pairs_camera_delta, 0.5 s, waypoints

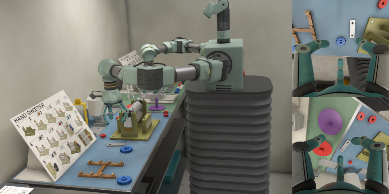R 31 -38 2037, 8 96 28, -33 29 -90, 71, tips 0 -51 147, 35 20 142, -34 19 141. L -144 105 1513, 7 96 29, -34 -25 91, 72, tips 0 52 147, 35 -20 142, -36 -20 143. Base. Camera 669, -7 -96 -28

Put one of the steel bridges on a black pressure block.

R: position x=-68 y=+106 z=-16 rotation rx=+0.0 ry=-0.1 rz=+0.4 grip=-26 thumb thumb_x=+0 thumb_y=+20 thumb_z=-10 index index_x=-10 index_y=-6 index_z=-10 middle middle_x=+9 middle_y=-5 middle_z=-10 | L: position x=-6 y=-50 z=+9 rotation rx=-2.8 ry=-39.5 rz=-11.7 grip=-22 thumb thumb_x=+0 thumb_y=-17 thumb_z=-10 index index_x=-6 index_y=+4 index_z=-10 middle middle_x=+7 middle_y=+4 middle_z=-10 | base forward=+0 left=+0 turn_left=+0.0
